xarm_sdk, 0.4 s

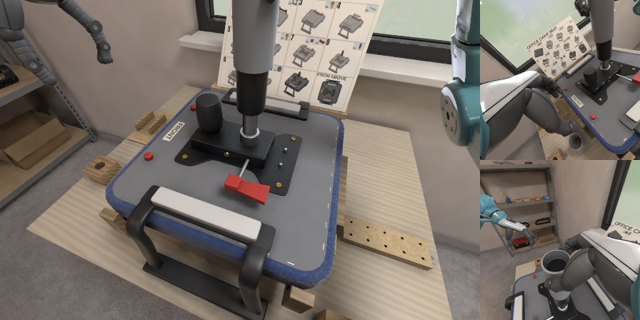R 508 -75 498, -25 66 -71, 94 35 0, 52, tips 15 12 124, 24 79 125, 6 80 125. L 539 184 406, -15 -18 -97, -77 64 0, 69, tips 16 -5 124, 23 -89 125, 7 -89 125. Base. Camera 197 -11 542, 66 -9 -75, -14 -99 0
right.set_servo_cartesian([508.4, -75.2, 498.1, -179.9, -44.5, 110.5])
right.set_gripper_position(462)
right.move_thumb(15.1, 12.1, 124.4)
right.move_index(23.9, 78.6, 125.4)
right.move_middle(6.4, 80.1, 125.1)
left.set_servo_cartesian([538.5, 183.9, 406.2, -179.9, -13.8, -129.8])
left.set_gripper_position(611)
left.move_thumb(15.5, -4.8, 123.9)
left.move_index(23.4, -88.7, 125.4)
left.move_middle(6.8, -88.9, 125.4)
base.move(0.0, 0.0, 0.0)

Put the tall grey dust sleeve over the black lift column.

right.set_servo_cartesian([508.2, -75.5, 448.2, -179.7, -44.4, 110.5])
right.set_gripper_position(331)
right.move_thumb(16.5, 29.1, 122.4)
right.move_index(23.1, 70.4, 124.4)
right.move_middle(6.3, 71.5, 123.4)
left.set_servo_cartesian([538.5, 183.9, 406.3, -179.9, -13.8, -129.8])
left.set_gripper_position(613)
left.move_thumb(15.6, -4.9, 123.9)
left.move_index(23.5, -89.1, 125.7)
left.move_middle(6.8, -88.7, 125.4)
base.move(-0.2, -0.1, 0.0)
